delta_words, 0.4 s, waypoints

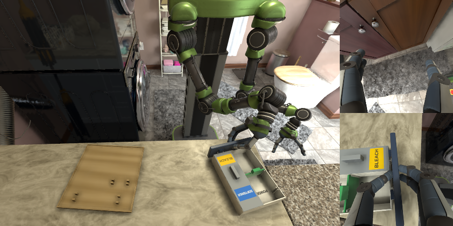R 267 572 401, -66 74 -13, -25 -4 97, 8, tips 0 -14 145, 12 12 146, -12 11 147. L 714 862 543, 8 79 -61, -90 32 29, 126, tips 0 75 145, 12 -74 147, -12 -74 147. Camera 1643, 0 70 71, 100 0 0

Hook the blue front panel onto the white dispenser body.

R right 1 down 11 tipaway 0 close 8t500516493i500486494m500485494 L right 0 tipaway 0
